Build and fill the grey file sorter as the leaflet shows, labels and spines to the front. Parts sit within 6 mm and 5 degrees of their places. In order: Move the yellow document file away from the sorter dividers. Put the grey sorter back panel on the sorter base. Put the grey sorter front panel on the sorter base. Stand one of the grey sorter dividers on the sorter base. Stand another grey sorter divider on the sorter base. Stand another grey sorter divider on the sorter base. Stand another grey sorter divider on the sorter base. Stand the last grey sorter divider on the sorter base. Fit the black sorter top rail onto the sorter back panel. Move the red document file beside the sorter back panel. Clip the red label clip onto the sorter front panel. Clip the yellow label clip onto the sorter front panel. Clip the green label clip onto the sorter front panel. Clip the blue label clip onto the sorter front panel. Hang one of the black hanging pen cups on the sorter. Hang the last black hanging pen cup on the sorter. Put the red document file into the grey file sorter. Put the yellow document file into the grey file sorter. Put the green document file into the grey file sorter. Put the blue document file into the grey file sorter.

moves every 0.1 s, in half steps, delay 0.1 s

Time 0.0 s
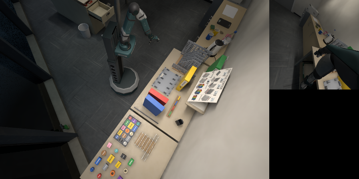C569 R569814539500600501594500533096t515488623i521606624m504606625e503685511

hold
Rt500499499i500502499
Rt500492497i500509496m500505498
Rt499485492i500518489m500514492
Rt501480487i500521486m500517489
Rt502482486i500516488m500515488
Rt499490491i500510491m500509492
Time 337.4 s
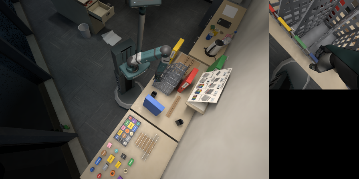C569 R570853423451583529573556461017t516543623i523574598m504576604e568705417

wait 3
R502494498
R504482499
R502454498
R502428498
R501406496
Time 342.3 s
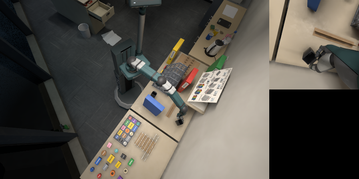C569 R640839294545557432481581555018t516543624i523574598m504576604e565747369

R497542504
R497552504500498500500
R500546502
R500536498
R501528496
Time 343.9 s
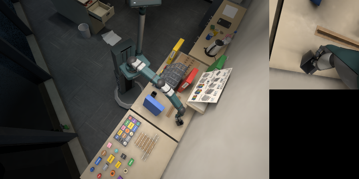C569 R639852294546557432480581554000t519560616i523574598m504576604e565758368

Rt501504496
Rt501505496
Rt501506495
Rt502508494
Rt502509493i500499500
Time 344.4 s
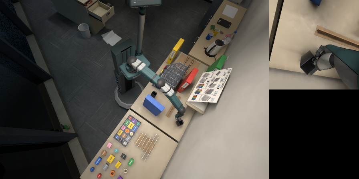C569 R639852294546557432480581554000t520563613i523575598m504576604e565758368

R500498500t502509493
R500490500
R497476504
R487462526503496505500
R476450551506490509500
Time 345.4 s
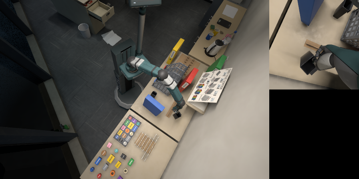C569 R629837315546566441465575557000t521564612i523575598m504577604e564728374

R447452578506488511500
R449450578506488509500
R449450578505490507500
R451448578505490507500
R453446579505488507500
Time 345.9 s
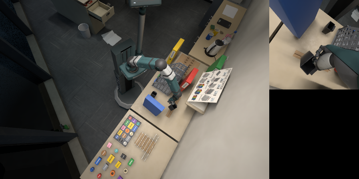C569 R616825334547572449455570556000t521564612i523575598m504577604e556706384

R455446577503488505500
R457446578501488504500
R461444580501486504500
R462444583502486502500
R466444583502484502500
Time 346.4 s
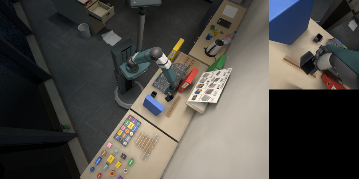C569 R605811355550574456446567551000t521564612i523575598m504577604e545689398

R470444584502482502500
R478450585500482500500
R484458585500482500500
R494476568500484500500
R502494545500488502500
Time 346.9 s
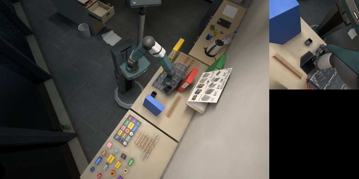C569 R598797377556574464439567542000t521564612i523575598m504577604e530678412

R504502521
R503500507500498500500
R500500502500498500500
hold
hold
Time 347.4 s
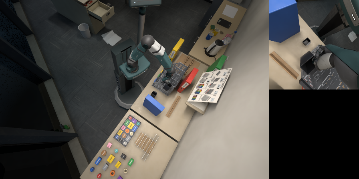C569 R598797384558575468436566538000t521564612i523575598m504577604e528677415

hold
hold
R501502504499498496500
R504506511497494493500
R504508513498492491500
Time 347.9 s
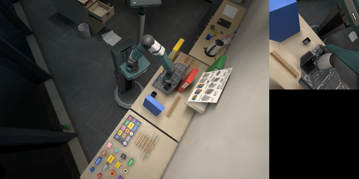C569 R599797384560573468437568537000t521564612i523575598m504577604e528677415

R504506513498494491500
R503504507499496496500
hold
R500500500
hold
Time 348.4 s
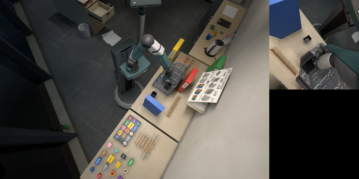C569 R600798386564571469438571533000t521564612i523575598m504577604e528677416

hold
R500506500
R500512500
R498514502
R498512502
R500512500
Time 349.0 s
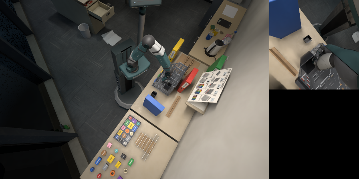C569 R599801386564571469438571534000t521564612i523575598m504577604e529677415

R500512500
hold
hold
R500500500
hold
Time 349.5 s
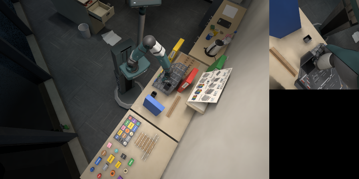C569 R599802387564571469438571534000t521564612i523575598m504577604e531678415

hold
hold
R500506500
R500514498
R500518498
R500516498
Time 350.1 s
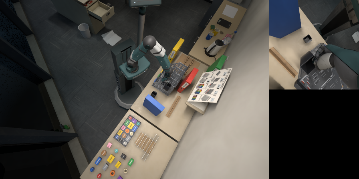C569 R599803386564571469438571534000t521564612i524575598m504577604e532678414

hold
hold
R500500500
hold
Rt498490506i500499500
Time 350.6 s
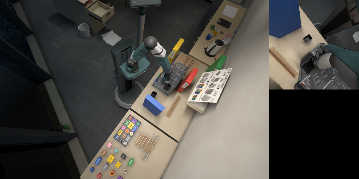C569 R600806386564571469438571533000t521564612i524575598m504577603e534679414

hold
Rt497490506i500501500
Rt497489505i500501500
Rt497489505m500501500
Rt498492504
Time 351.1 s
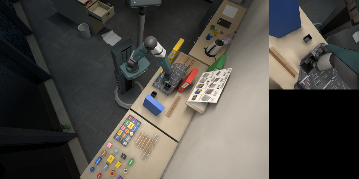C569 R600806386564571469438571533007t518554619i524575598m504576604e534679414

Rt499496502
hold
Rt500499500
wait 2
R498484502
R496466501
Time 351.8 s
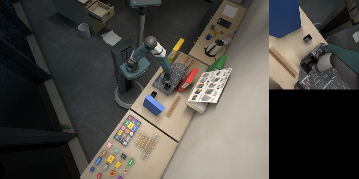C569 R600806386564571469438571534016t516545622i524576598m504577604e534679414

R496450501t500501500
R498438500
R502428498
R500430500
R500456500
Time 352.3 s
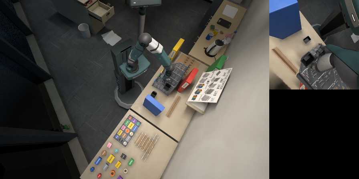C569 R599790386564570469438571533016t517546622i524576598m504577604e523675417

hold
hold
hold
R491494504502506500500t513504499i499494502m501495501
R486490510502510502500t535516491
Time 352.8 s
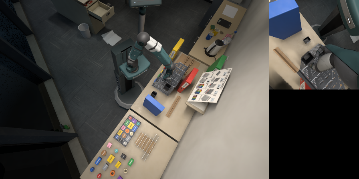C569 R599787386564571469438571534015t517546622i523575598m504577604e520674418

R490492508502508502500t545529477m500496501
Rt536540464i500498500
Rt517537464
hold
Rt498511489
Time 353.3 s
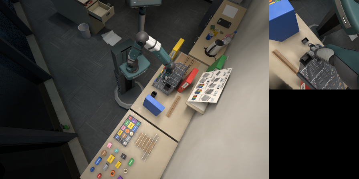C569 R597785388561572467439570538000t568589585i523570600m505572605e518674419

Rt497504497
Rt501492507
Rt501494504
Rt503493503
Rt521478504
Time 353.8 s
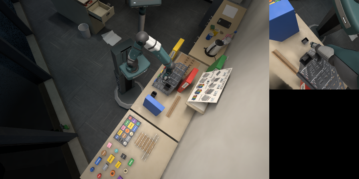C569 R597785388561572467439570538000t566590584i523570600m505572605e518674419

Rt521478504
Rt520477503
Rt515477502
Rt513477501
Rt510476502
